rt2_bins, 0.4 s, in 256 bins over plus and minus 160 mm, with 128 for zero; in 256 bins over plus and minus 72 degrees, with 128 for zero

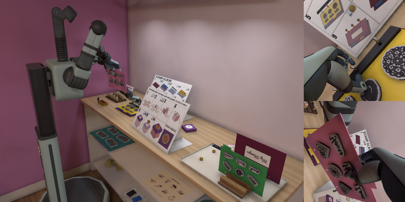R 378 -41 343, 11 -23 -97, 94 33 3, 3, tips 14 31 104, 18 47 105, 4 45 105, -10 43 102. L 613 83 19, 11 5 -99, -99 -6 -11, 17, tips 13 -18 89, 14 -58 92, 5 -38 53, -9 -36 47. Base. Camera -237 -1430 690, 52 78 -34, 84 -55 0

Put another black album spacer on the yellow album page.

0 128 128 128 128 128 128 255 127 128 129 128 128 128 128 129 129 128 128 128 127 133 171 130 127 120 205 129 126 129 128 127 128 128 128 131 128 129 131 128 128 128
